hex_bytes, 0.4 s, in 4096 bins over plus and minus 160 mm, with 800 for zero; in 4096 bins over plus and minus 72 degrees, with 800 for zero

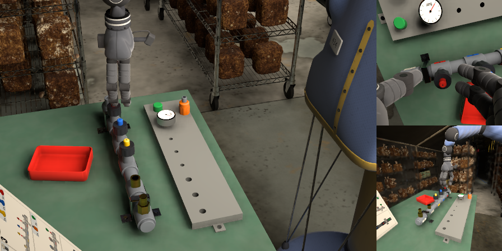R -161 743 1197, -1 100 -2, 1 -2 -100, 54, tips 0 -38 176, 15 38 178, -15 38 178. Camera 862, 0 58 82, 100 -1 0

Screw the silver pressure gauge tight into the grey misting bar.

92B7C981F7FD806303A60800800800800800800800800800
